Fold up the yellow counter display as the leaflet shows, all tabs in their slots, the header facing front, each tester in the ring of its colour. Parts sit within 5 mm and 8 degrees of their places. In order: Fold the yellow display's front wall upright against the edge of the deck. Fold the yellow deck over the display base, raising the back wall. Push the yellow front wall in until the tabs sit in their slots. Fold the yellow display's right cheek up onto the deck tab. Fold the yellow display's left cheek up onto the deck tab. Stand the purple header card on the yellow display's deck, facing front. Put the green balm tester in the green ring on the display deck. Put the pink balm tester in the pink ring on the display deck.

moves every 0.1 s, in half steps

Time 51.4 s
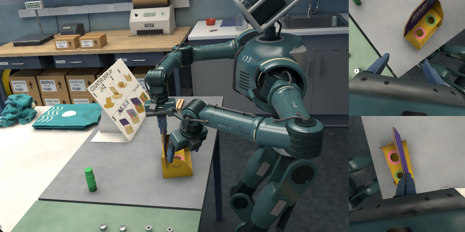C526 R479657536501600500400501497002e502605607 L497654493476589539585500552090e571608429

hold
R500500500
hold
R500500500500500500516 L498500499
L487502499500496500500
R500498500500500500534 L473504499500490500493
R500490500 L449510498499480498500
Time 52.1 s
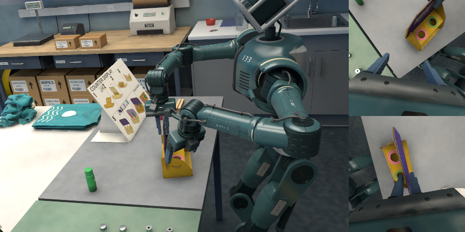C526 R479657536501600500400501497022e502605607 L494654493475589539584500555086e569607429

R499478502500502500523 L428514495498472499490
R498464515498506501500e499472517 L417514494498468499500
R499458534497516503512e497468542 L413514495498466501493
R501470568493532506500e495484585 L412514496498466501500e433480519
R501488599490546509507 L412514496500466500493e430476526
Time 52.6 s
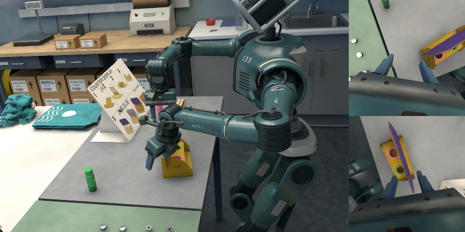C526 R479649543498600498401498510052e502599617 L472658491467590529564499576069e551603433

R499500621489554511500 L411514500498466501500
R501506629489558511500 L414516504498464501500
R499508629489560511500 L418514513498464501500
R499510631489560511500e549506630 L422514524500466500500
R499516631489560511500 L422514532499466498500
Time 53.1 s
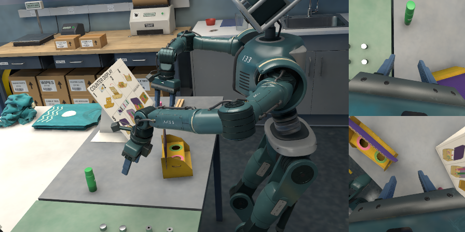C526 R479650577483598492421491560059e509601654 L449662494460590517537499593062e532600443

R499524629489560511500 L422516534498466499497
R498534627489558511500 L423514536498466501500
R498540625489556511500 L425514538498466501500e432500575
R498542625489556511500 L429512537498466501500e437498580
R498542627489556511500 L434512533498470501500
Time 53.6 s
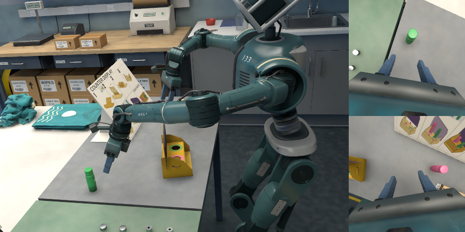C526 R479658608469595494459492591059e531608682 L430665503458591504509500600059e512600462

R499540623489556511500 L450510522500478500500
R500538612491552511500 L467506516500486500500
R501528583494538508500 L485504506500492500500
R501518554495522505500
R499508527499512502500
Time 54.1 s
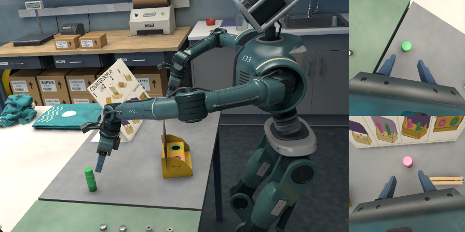C526 R479668637458591502504500600059e551612693 L421667508458591497493500600059e506602472

hold
R500500500500500500500
R500500500
hold
hold
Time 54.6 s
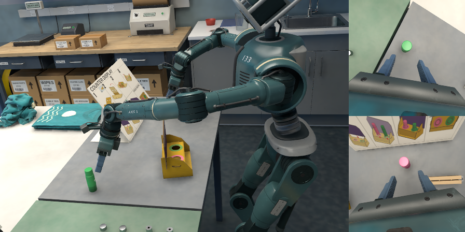C526 R479668639458591502505500600059e552612693 L421667507458591497493500600059e507602472

R492506500e491492496 L491504496
R482514501500500500492e483496492 L481510493500500500492
R467522501 L471522492
R461530501500500500491 L462528490499500502488
R461532501 L462528492
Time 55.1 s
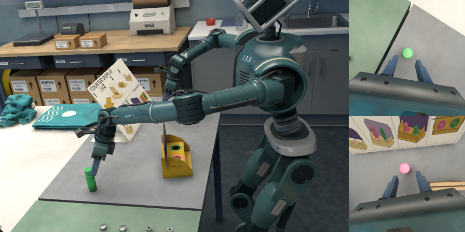C526 R473673639458591502505500600046e547612691 L415671506458591497493500600046e504606477

R465528502 L467524495
R476520503 L476518496
R486510502 L485510498
R494504502 L494504500
R498500499500502500497 L500502500500500500497
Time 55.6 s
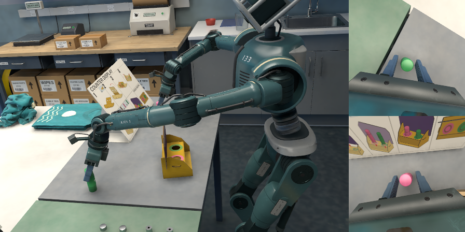C526 R467677639458591502505500600046e544614689 L409675505457590497493500600046e502611483

hold
R500500500500500500482 L500500500500500500482
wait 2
R500500500 L500500500
hold
R500500500500500500496 L500500500500500500496
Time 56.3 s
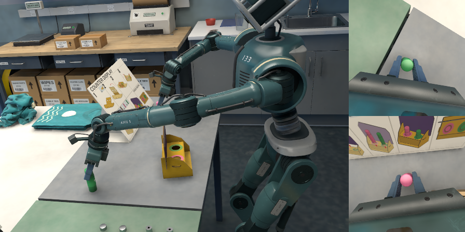C526 R467677639458591503506500600029e543614689 L409675505457590497493500600028e502611483

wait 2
L502490499
L508480500
L528468496500502500500
L554460493500506500500e527452432
L581460492500508500500
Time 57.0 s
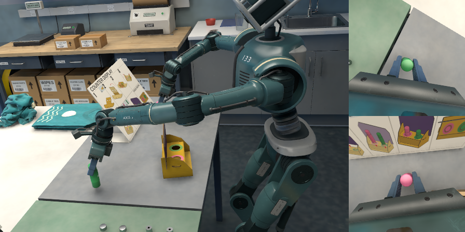C526 R467677639458591503506500600029e543614689 L415669504457590497495501600028e505604475

L600464493502508499500
L612466491501510498500
L618466490501510498500
L621464489499510498500e574474423
L621464489500512500500e578480430
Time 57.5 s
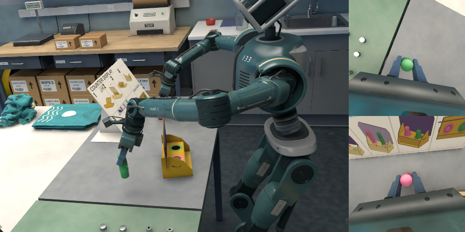C526 R467677639458591503506500600029e543614689 L445660502457590501504500600028e522595451

L620464491500512500500e582490435
L620464491499510498500e585500439
L621464489499510498500e587506446
L620464489501512498500
L609468503501510498500
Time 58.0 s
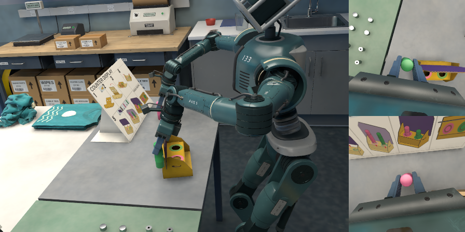C526 R467677639458591503506500600029e543614689 L477650499457590506514500599028e546596435

L591474522500510500500
L560486558500508500500
L528498592499506498500e427456537
L505506615499506498500
L498508625500506500500
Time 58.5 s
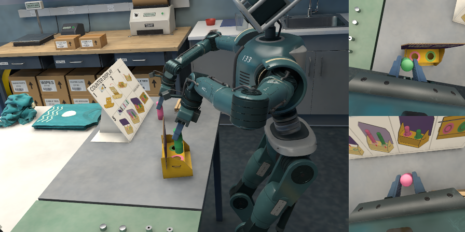C526 R467677639458591503506500600029e543614689 L491647516457590508521501598028e538590441

L495510624500506500500
L494512618e399474607
L490522596502504499500e426488591
L487534570e447504571
L485540542502502501500
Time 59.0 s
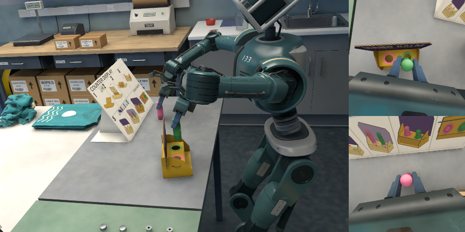C526 R467677639458591503506500600029e543614689 L489653544458590510524501597028e514585466

L487538520
L494526508
L499514502
L500506500
hold
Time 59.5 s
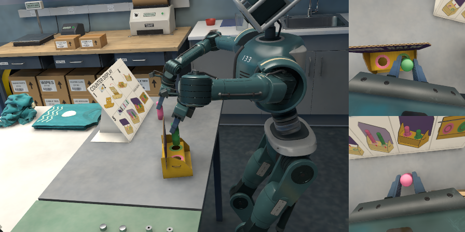C526 R467677639458591503506500600029e543614689 L487659547457590511524500597028e510589469

hold
L498502499
L495504497
L495510495498500499500
L495514495
L497522497
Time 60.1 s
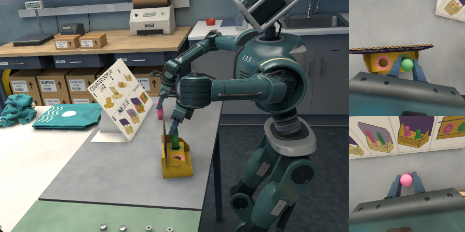C526 R467677639458591503506500600029e543614689 L486661546458590510524501597028e510590469

L498530499
L500542500
L500550500e490524509
L502548499
L502538499
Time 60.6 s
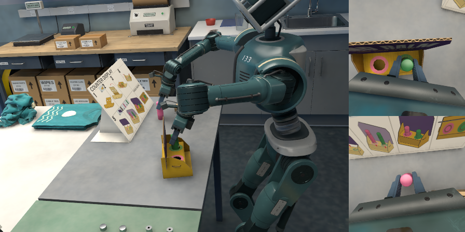C526 R467677639458591503506500600029e543614689 L486672546458590510524501597028e508596471

L502524499
L500512500
hold
hold
hold
R499490498 L500504500500500500511
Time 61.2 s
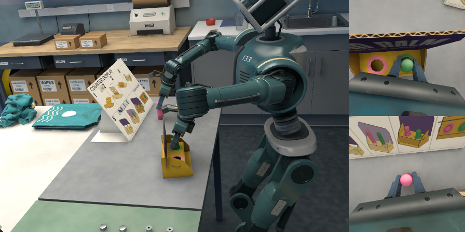C526 R467677639458591503506500600029e543614689 L486675546458590510524501597028e507598471

R502480491 L500500500500500500519
R510466470500496500500 L504488499
R520456445500492500500 L511474495500500500516
R529452417500490500500 L519458486500504500500
R535454395500488500500e451484472 L523448471500510500513
